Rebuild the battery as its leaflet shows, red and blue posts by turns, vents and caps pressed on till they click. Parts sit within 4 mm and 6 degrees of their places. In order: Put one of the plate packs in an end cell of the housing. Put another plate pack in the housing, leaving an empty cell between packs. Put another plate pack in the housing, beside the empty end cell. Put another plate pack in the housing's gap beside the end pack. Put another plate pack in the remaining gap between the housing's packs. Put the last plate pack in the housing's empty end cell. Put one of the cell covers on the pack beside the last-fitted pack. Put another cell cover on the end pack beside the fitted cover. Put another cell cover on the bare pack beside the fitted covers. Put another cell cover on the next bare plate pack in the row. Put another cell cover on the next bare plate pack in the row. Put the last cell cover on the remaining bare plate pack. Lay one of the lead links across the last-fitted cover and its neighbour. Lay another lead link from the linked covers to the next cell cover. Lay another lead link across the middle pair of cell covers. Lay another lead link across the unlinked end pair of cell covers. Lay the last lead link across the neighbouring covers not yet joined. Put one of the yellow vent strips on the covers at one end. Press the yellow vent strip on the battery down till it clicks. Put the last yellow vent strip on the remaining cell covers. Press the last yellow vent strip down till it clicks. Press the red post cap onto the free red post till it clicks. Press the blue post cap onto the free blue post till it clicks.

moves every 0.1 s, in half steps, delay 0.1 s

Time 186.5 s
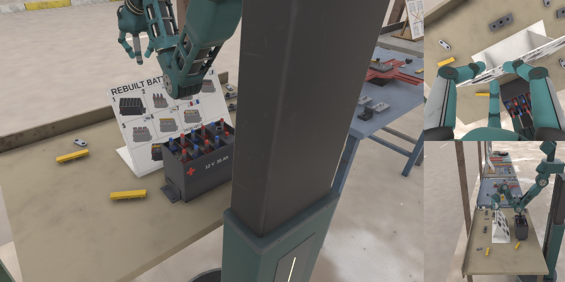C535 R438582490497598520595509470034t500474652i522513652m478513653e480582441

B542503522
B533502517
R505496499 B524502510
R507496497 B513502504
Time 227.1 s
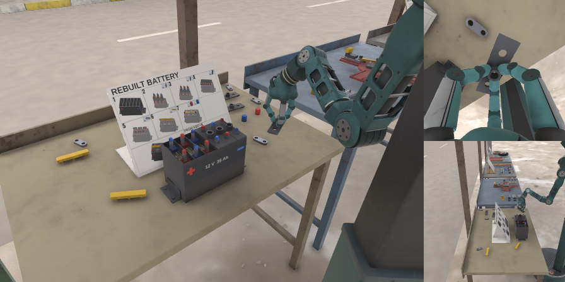C535 R555631472500600500585500447015t500485651i514508652m486508651e587594402

R439452465498464500500
R438454463498462500500t500530480i463478467m535480470
R439456465498462500500t500532478i461477463m538478466
R439456465498464502500t500530480i463478467m535480470
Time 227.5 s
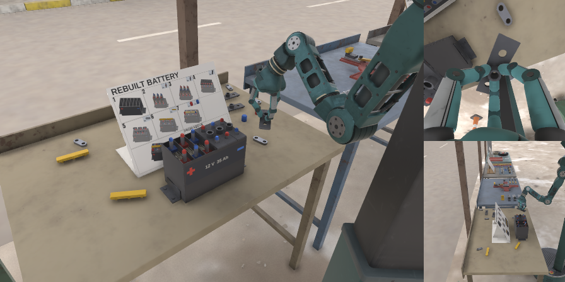C535 R542621465500600500596500472015t500485651i514508652m486508651e583593405

R438458463498464500500t500531479i462478466m536479469
R436462461498462500500t500526484i468481474m531482476
R432468462498462500500t500524486i470482477m529483479
R428474461498464500500t500526484i467480473m531482476
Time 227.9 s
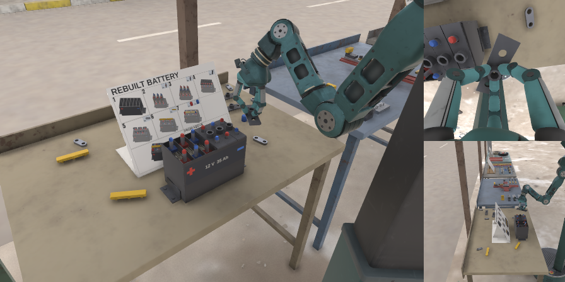C535 R528612457500600500600500500015t500484651i514508652m486508651e576591409

R425480459498464500500t500525485i468481475m530483477
R425488457500462500500t500524486i470482477m529483479
R422494456500462502500t500525485i469481475m530483477
R420498454500464502500m530483478
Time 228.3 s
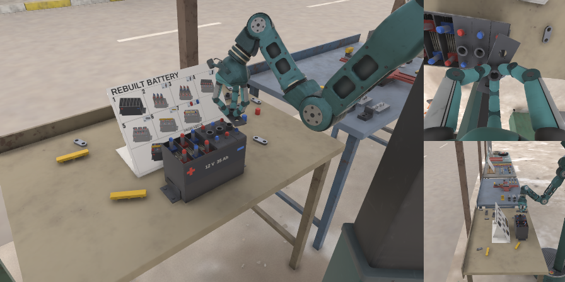C535 R512609448501600500596499528016t500484652i514508652m486508651e567587412

R421502456500464502500t500528482i465479471m533481473
R425506459500466502500t500526485i468481475m530482477
R437508465498472502500t500528482i465479471m533481473
R451508474498478502500t500531479i462478465m536479468
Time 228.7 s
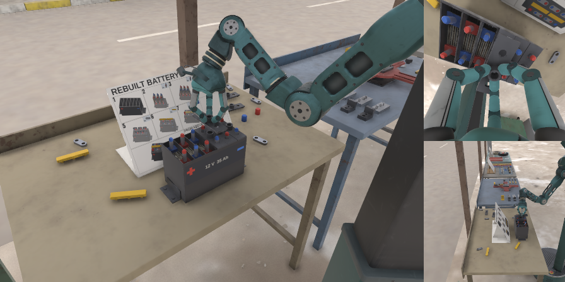C535 R496609438500600500586499551016t500484652i514508652m486508651e557583411

R467506483500484500500t500532477i461477463m538478466
R486502491t500527483i466480472m532481474
Rt500524486i470482477m528483479
Ri470482477
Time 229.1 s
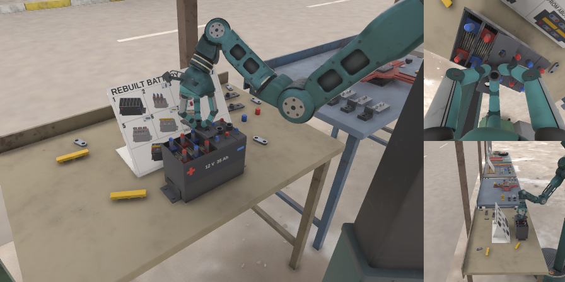C535 R490611435501600500580499559015t500485651i514508652m486508651e552581411

R500500500500500502500i470482477
hold
R500500500500502500500
R502500502500510500500
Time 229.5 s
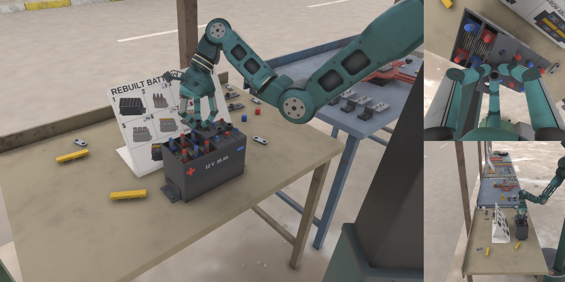C535 R490611435500600500581500559016t500484652i514508652m486508651e552581411

R502500502500516502500
R504506499500518502500
R503514497500512500500
R502518500502506500500
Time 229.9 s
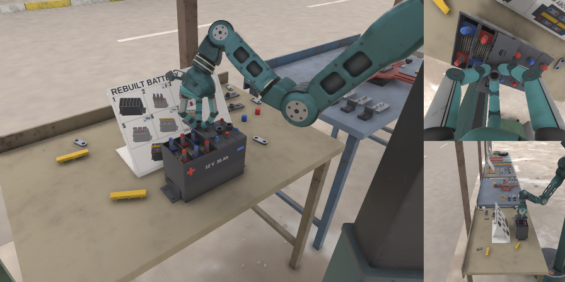C535 R490612435499600500586501550016t500484652i514508652m486508651e554583410

R498520500
R500520500500500500500
R500518500
R500518500
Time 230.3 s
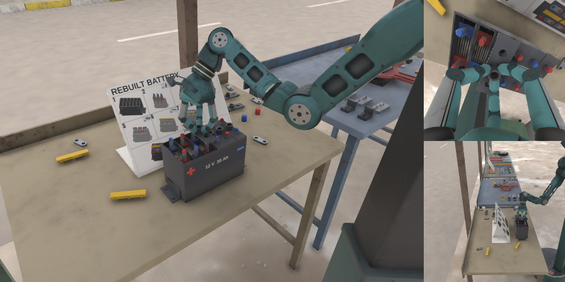C535 R490616435500600501587500549016t500484652i514508652m486508651e555584408

R500518500
R500520500
R500520500
R500520500
